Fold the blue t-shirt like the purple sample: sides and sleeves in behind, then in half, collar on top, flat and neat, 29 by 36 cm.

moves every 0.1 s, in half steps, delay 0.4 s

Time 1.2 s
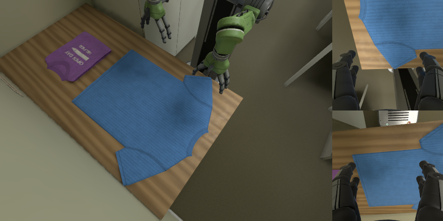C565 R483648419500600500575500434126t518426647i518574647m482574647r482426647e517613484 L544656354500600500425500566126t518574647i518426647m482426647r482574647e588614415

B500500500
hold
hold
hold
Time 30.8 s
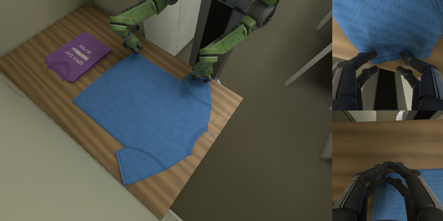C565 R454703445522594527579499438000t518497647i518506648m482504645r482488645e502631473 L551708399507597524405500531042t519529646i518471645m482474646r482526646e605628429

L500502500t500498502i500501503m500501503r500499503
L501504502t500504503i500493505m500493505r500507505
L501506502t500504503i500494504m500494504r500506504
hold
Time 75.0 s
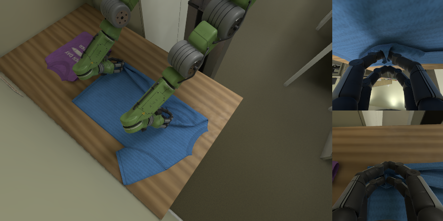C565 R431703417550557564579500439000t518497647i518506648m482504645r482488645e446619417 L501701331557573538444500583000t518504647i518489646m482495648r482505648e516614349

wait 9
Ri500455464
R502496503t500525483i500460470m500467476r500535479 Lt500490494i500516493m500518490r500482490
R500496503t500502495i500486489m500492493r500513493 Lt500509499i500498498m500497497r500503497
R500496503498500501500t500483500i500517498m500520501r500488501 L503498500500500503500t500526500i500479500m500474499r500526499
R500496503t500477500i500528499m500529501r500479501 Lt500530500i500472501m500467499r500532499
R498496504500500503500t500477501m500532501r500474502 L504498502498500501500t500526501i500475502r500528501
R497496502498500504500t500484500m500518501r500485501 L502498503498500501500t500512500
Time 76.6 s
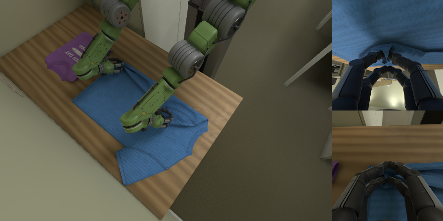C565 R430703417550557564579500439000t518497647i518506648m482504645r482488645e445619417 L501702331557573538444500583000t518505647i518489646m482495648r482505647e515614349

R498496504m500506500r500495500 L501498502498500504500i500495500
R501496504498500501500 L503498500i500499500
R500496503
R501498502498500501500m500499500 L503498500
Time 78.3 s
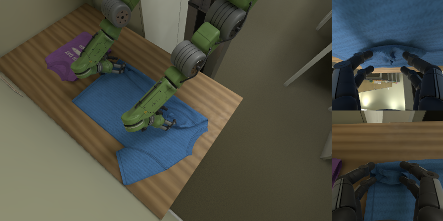C565 R428703417549560563579500439050t518467646i518533647m482533646r482466646e446620418 L501702330554576536444500583060t518538647i518462647m482462646r482538647e518616351

R507492507488500511500t500511500i500489500m500488500r500512500 L511492509493502510500t500495500i500505500m500505500r500495500
R508494504488500511500t500503499i500494499m500494499r500506499 L511492509493504510500t500496499i500505499m500504499r500495499
R504494502488500511500t500513495i500480492m500481493r500520493 L510494507494504512500t500487497i500518496m500518497r500482496
R504496502485500510500t500501500i500498500m500499500r500501500 L510496507494504512500t500498500i500503500m500502500r500497500
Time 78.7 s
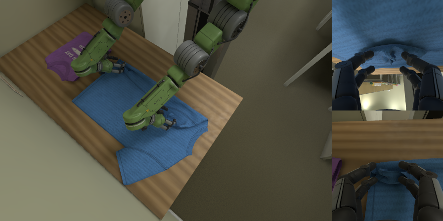C565 R428702417547565560579500439036t518474646i518526647m482527646r482473646e451622423 L502701331551579534445500583052t518534647i518465647m482465646r482534647e523619355

R505496504484500512500t500510497i500486495m500486495r500514495 L512496506492502513500t500502501i500498501r500503501
R506496505483500514500t500496503i500508504m500506504r500493504 L513496508492502513500
R506496505483500514500 L514496510492504516500
R506498505483500514500r500492503 L514498510492504516500i500498500
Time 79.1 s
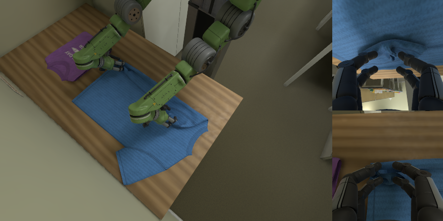C565 R429702417541574553579500438010t518485644i518511643m482513643r482488643e459625430 L503700332545585528447500585031t518524645i518477645m482476645r482522645e531622362

R505500504482500515500m500504501 L513500508492504516500
R505500504480500517500t500499500 L512502506490504517500
R506502505479500515500 L513504508488504518500
R506504505477500516500 L514506510488504521500
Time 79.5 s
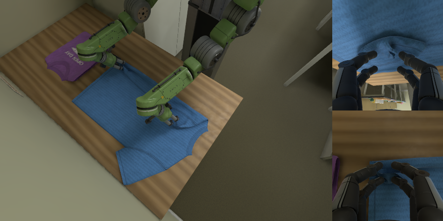C565 R430702418533584543579500439020t518482646i518518646m482517647r482482647e468629438 L505700334536591522449500586043t518530647i518470647m482470646r482530647e540626369

R509504506477500519500 L517508510489504522500
R507504507477500519500 L517510510489504522500
R507506507477500519500e552504539 L514510510488506521500
R505508504478500518500 L513512508491506519500e543516536
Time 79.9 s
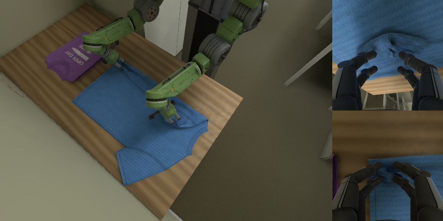C565 R430702418523593529579500439022t518481647i518519647m482519647r482481646e478634446 L507701335524596513452500588044t518530647i518470647m482470646r482530647e550631377

R505508504480500517500e544502530 L511512505493506517500e535516529
R505510504485500513500e537504525 L506512501495504513500e525514522
R503508500486500512500e518496512 L500510500494506509500e515508514
R501512502489502508500e522508514 L497512500496506508500e507504507
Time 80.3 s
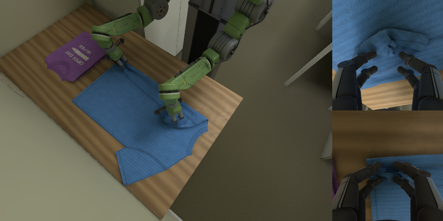C565 R431704419510599512579500439022t518481647i518519647m482519647r482481646e488637454 L510703337509599505455500589044t518530647i518470647m482470646r482530647e560634386

R500510500490502507500 L495510496496504508500
R497506495493500507500 L491508494
R493504490495498506500 L484504492498500504500
R487502485495500503500 L476500487497500507500
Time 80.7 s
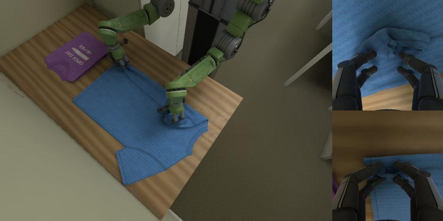C565 R431706419502600502579500438022t518481647i518519647m482519647r482481646e495637459 L510706336502600501459500591044t518530647i518470647m482470646r482530647e564636389

R482502481497500502500 L470502485
R481502479497500502500 L465500481498500504500
R479500478497500502500 L463500479498500504500
R481498479 L466500480
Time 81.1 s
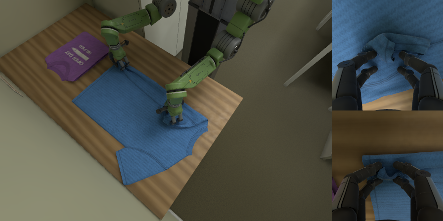C565 R429707417498600498579500438022t518481647i518519647m482519647r482481646e495639459 L506707334498600499459500591044t518530647i518470647m482470646r482530647e563636388

R483498480498500501500 L467500481500500503500
R485500482498500501500 L467498484
R485500482497500502500 L467498484500500503500
R486500483 L467500484
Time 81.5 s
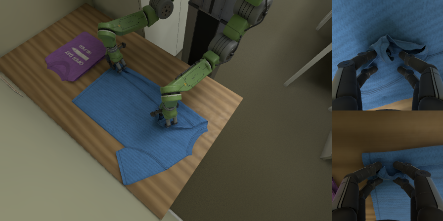C565 R425707412497600496579500438022t518481646i518519647m482519647r482481646e491639456 L499707330496600498459500591044t518530647i518470647m482470646r482530647e558636383

R487498485 L468500483498500501500
R487498485 L470498485
R486498483 L470498485
R487500485 L472498485
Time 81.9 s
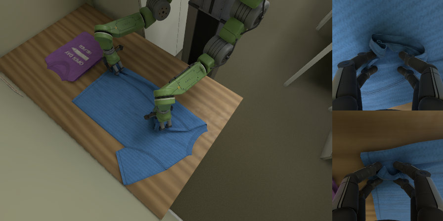C565 R422708408496600495579500438022t518481646i518519647m482519647r482481646e489639455 L492707326494600498459500591044t518530647i518470647m482470646r482530647e553636380

R488498486 L475498486
R489498488 L476498487500500503500
R490498490 L478498489
R490498490 L479498491
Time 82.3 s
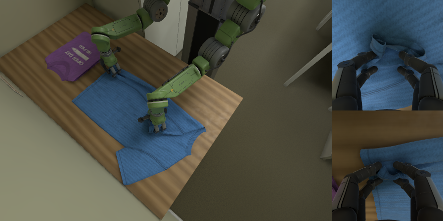C565 R418708404496600495579500438022t518481646i518519647m482519647r482481646e484639452 L485708323495600497459500591044t518530647i518470647m482470646r482530647e546634374

R490496490 L478496489
R492498489 L480498489
R492498489 L484496492
R494496492 L485496493
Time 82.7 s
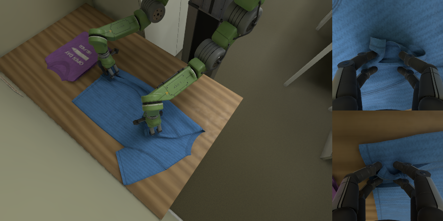C565 R416707402496600495579500438022t518481646i518519647m482519647r482481646e481639449 L480707320494600497459500591044t518530647i518470647m482470646r482530647e542633371

R495496493 L487496492
hold
hold
R501500502 L501500502
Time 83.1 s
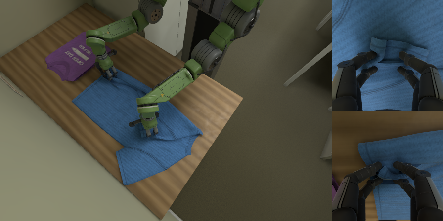C565 R414707399496600495579500438022t518481646i518519647m482519647r482481646e479638448 L476707318493600497459500591044t518530647i518470647m482470646r482530647e539631368

hold
hold
hold
hold
R501498502496500505500 L501498502498500501500
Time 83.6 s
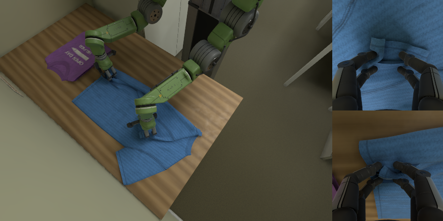C565 R414707399496600494579500438022t518481646i518519647m482519647r482481646e479638447 L475707317493600497459500591044t518530647i518470647m482470646r482530647e538631368

R502496503491500509500 L501496502496500505500
R505496504487500509500 L503496500496500508500
R505496504487500509500 L506496501497500510500
R502496503488500511500 L504494502497498510500
R501496502488500511500 L503492500496498508500
R502496503487500509500 L503492500496498508500
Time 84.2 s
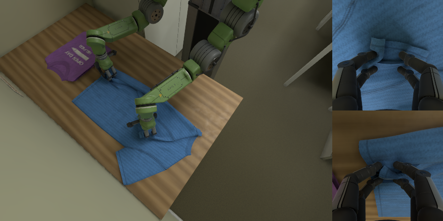C565 R413707399493599492579500438022t518481646i518519647m482519647r482481646e481639449 L475707317492600496459500591044t518530647i518470647m482470646r482530647e538631368

R502494503487500509500 L503492500497498507500t500503500i500498500m500497500r500502500
R502494503490500510500 L504490502497496507500t500508500i500492500m500492500r500508500
R504492502493500507500 L503488500t500513500i500487500m500487500r500513500
R503492500495500503500 L507486503500496503500t500517500i500483500m500483500r500517500
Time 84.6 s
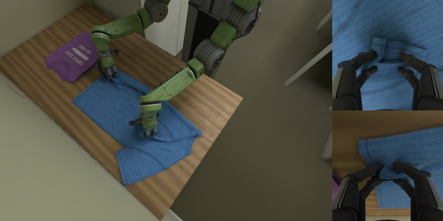C565 R414706399486597482579500438022t518481646i518519647m482519647r482481646e488641454 L475705317485599493459500591044t518530647i518470647m482470646r482530647e543633372

R503492500t500497500i500503500m500503500r500497500 L510480503498492501500t500518500i500482500m500482500r500518500
R508486497500500500500t500491500i500508500m500508500r500491500 L521474505500488500500t500518500i500481500m500481500r500519500
R517478496503500498500t500486500i500513500m500514500r500486500 L527466508500486500500t500514500i500484500m500484500r500516500
R524470493507500495500t500483500i500517500m500517500r500483500 L537462511500484500500m500490500
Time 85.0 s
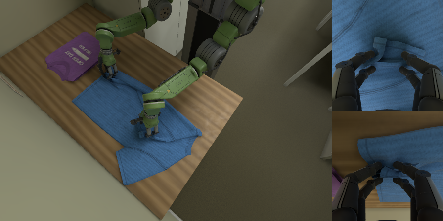C565 R414705399481595475579500438022t518481646i518519647m482519647r482481646e491641457 L475703317482598491457500590063t518540647i518461647m482461646r482539647e545634373

R529464489508500494500t500483500i500519500m500518500r500482500 L540460516500482500500
R532462487510500493500t500483500i500519500m500519500r500481500 L540462516500482500500
R534462489510500490500t500482500i500519500m500519500r500481500 L538464515502482499500
R532462490510500490500t500482500i500519500m500519500r500481500 L536468516502482499500
